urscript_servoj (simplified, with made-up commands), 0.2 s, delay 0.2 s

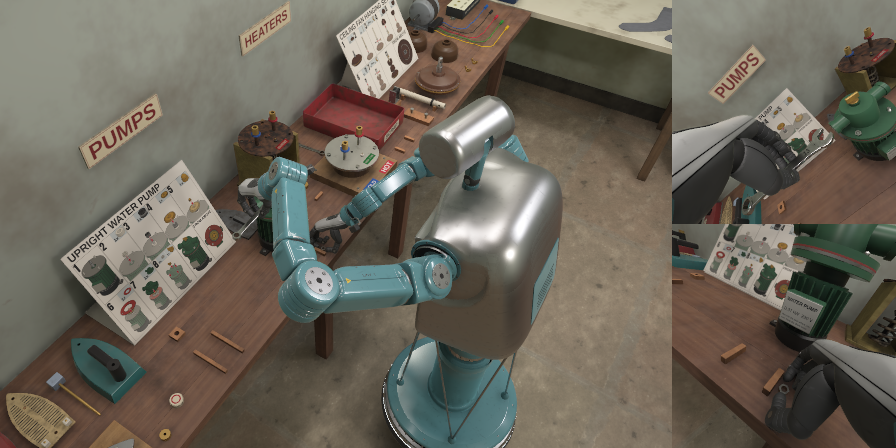R joints 64 21 -81 103 23 -62 85, 494 55 -4, -6 39 -92, 99 16 0, 10, tips 18 29 106, 18 65 107, 6 43 75. L joints 148 57 -113 112 86 -73 57, 539 266 333, 5 0 -100, -100 -3 -5, 8, tips 16 -35 124, 24 -58 125, 6 -58 125. Torso joints 214. Base. Camera -142 970 1347, 36 -57 -74, -84 -54 0
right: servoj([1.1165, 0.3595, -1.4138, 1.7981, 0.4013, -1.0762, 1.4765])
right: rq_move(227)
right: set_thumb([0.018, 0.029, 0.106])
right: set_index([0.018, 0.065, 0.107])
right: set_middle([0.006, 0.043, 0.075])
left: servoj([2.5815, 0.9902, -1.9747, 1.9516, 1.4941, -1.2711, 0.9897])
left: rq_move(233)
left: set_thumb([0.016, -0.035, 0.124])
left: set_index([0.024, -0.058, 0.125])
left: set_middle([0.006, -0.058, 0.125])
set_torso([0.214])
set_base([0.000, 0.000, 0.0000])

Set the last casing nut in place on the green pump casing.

right: servoj([1.1112, 0.3577, -1.4173, 1.7903, 0.3943, -1.0730, 1.4786])
right: rq_move(249)
right: set_thumb([0.018, 0.033, 0.107])
right: set_index([0.018, 0.058, 0.108])
left: servoj([2.5813, 0.9895, -1.9743, 1.9486, 1.4955, -1.2712, 0.9873])
left: rq_move(255)
left: set_thumb([0.017, -0.055, 0.116])
left: set_index([0.022, -0.048, 0.121])
left: set_middle([0.005, -0.047, 0.120])
